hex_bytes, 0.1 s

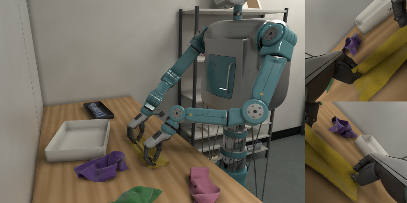R -88 515 1060, 0 100 0, -92 0 -38, 0, tips 17 44 122, 23 56 125, 5 53 123. L -7 515 865, 0 100 0, 93 0 38, 0, tips 15 -44 122, 21 -57 125, 4 -55 124. Base. Camera 532, -1 29 96, 100 2 0

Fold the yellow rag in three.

7FD7EA80A800800800FFF8008008007F87F37FE8008008008078147FF800800800FFF800800800800800800800800800800800800
